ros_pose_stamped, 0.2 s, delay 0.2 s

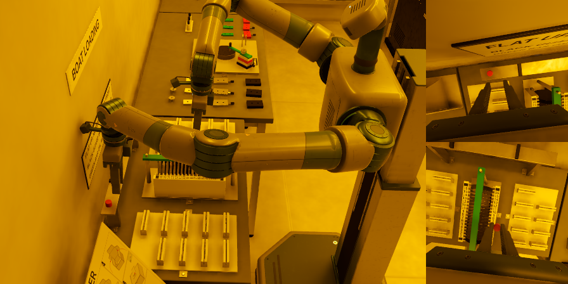R 545 -77 177, 9 0 -100, 0 -100 0, 19. L 769 187 170, 5 5 -100, 0 -100 -5, 36. Base. Camera 476 1219 1191, 1 -77 -63, -100 -2 2
right_pose: {position: {x: 0.5452, y: -0.0771, z: 0.1773}, orientation: {x: 0.999, y: -0.001, z: 0.044, w: 0.001}}
right_gripper: {position: 0.0190}
left_pose: {position: {x: 0.7690, y: 0.1873, z: 0.1695}, orientation: {x: -0.999, y: -0.001, z: -0.025, w: 0.025}}
left_gripper: {position: 0.0362}
base: {forward: 0.0000, left: 0.0000, turn_left: 0.000}

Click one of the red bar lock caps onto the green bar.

right_pose: {position: {x: 0.4629, y: -0.0300, z: 0.1767}, orientation: {x: 0.999, y: -0.001, z: 0.040, w: -0.001}}
right_gripper: {position: 0.0000}
left_pose: {position: {x: 0.7984, y: 0.2119, z: 0.1472}, orientation: {x: -0.999, y: 0.002, z: -0.042, w: 0.006}}
base: {forward: 0.0001, left: 0.0000, turn_left: 0.000}
